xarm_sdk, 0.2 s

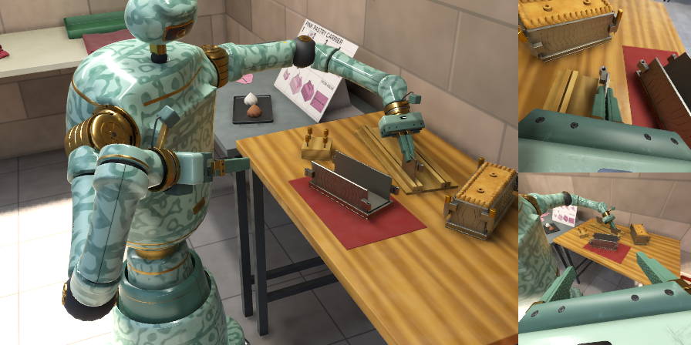R 375 -279 333, 23 91 -35, 96 -16 22, 110. L 627 331 78, 43 -61 -67, -82 -57 -1, 2. Base. Camera 797 -1020 799, -36 79 -50, 92 40 -4
right.set_servo_cartesian([375.4, -278.6, 333.0, 147.5, -65.8, 110.4])
right.set_gripper_position(850)
left.set_servo_cartesian([627.4, 331.4, 77.9, -179.2, -48.0, -56.1])
left.set_gripper_position(14)
base.move(0.0, 0.0, 0.0)

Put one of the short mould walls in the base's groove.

right.set_servo_cartesian([375.4, -278.6, 333.0, 147.5, -65.8, 110.5])
left.set_servo_cartesian([627.4, 331.7, 92.6, -179.1, -48.2, -56.0])
left.set_gripper_position(2)
base.move(0.1, 0.1, 0.0)
